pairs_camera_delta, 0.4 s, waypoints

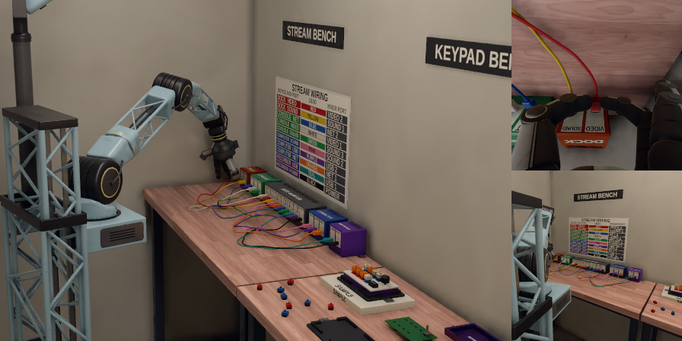R -94 36 3268, 27 90 33, -34 -23 91, 12, tips 0 -19 158, 30 106 171, 0 16 160, -30 95 176. Base. Camera 818, 1 -97 -23

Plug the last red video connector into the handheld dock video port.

position x=+6 y=+2 z=+2 rotation rx=-0.2 ry=+0.1 rz=+0.0 grip=-11 thumb thumb_x=+0 thumb_y=+16 thumb_z=-10 index index_x=+0 index_y=+0 index_z=+0 middle middle_x=+0 middle_y=-26 middle_z=-18 ring ring_x=+0 ring_y=+0 ring_z=+0 | base forward=+0 left=+0 turn_left=+0.0
